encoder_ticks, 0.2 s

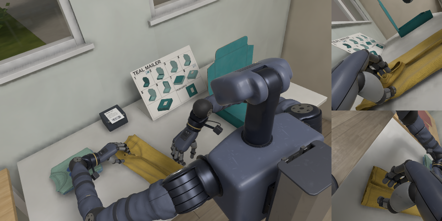R joints 74 14 -73 125 77 -73 10, 286 101 133, 0 0 -100, -12 99 0, 30, tips 15 25 125, 21 69 125, 4 69 125, -13 70 121, -28 72 109. L joints 37 54 -34 67 133 -79 -86, 535 309 37, 7 -57 -82, -20 80 -57, 31, tips 15 -24 124, 21 -71 125, 4 -69 125, -12 -66 122, -28 -70 109. Torso joints 614. Base. Camera -266 367 902, 72 -28 -63, -46 -88 -14
2885,2207,1213,3470,2924,1219,2166,30,15,25,125,21,69,125,4,69,125,-13,70,121,-28,72,109,2470,2661,1664,2812,3557,1144,1071,31,15,-24,124,21,-71,125,4,-69,125,-12,-66,122,-28,-70,109,614,0,0,2048

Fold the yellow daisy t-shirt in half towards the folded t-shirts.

2885,2207,1213,3470,2924,1219,2166,30,15,25,125,21,69,125,4,69,126,-13,70,121,-28,72,109,2469,2662,1665,2812,3558,1142,1071,31,15,-24,124,21,-69,125,4,-69,126,-12,-70,122,-28,-72,109,614,0,0,2048
